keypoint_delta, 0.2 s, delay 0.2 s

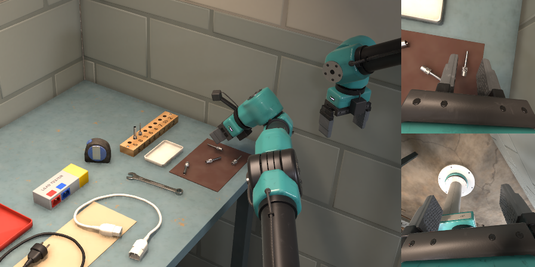R 385 798 1284, 0 100 0, 90 0 44, 94. L 99 987 1516, -57 74 35, 53 1 85, 33. Camera 1047, 2 55 84, 100 -4 0

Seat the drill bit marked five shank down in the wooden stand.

R500500500 L499518499502499500501499501
